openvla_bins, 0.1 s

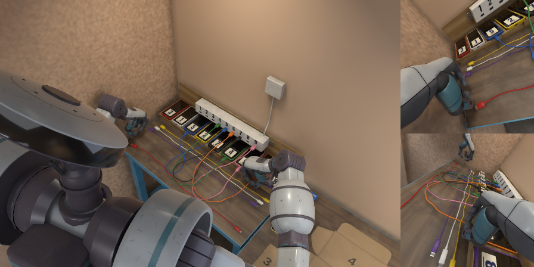R 209 200 1383, -8 69 72, -66 -58 48, 0, tips 27 48 134, 27 66 136, 9 54 87. L -295 -5 1555, -8 73 68, -54 54 -65, 4, tips 24 -41 133, 27 -76 135, 9 -54 93. Base. Camera 1177, -1 -69 -72

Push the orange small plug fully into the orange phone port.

127 127 129 128 128 128 0 128 127 129 128 129 129 128 128 129 128 128 128 128 128 128 9 128 128 128 128 128 128 128 128 128 128 128 128
